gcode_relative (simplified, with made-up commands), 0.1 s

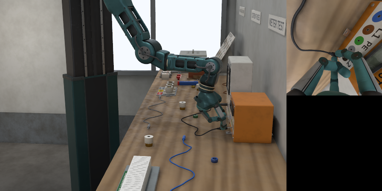R 475 262 901, 30 32 -90, 60 67 44, 19, tips 0 30 105, 10 6 149, -11 6 149. Base. Camera 1476 -755 1398, -81 53 -25, 55 83 -2

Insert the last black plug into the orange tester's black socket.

G91 G1 X1.2 Y1.1 Z0.2 A0.0 B0.0 C0.0 S16.2
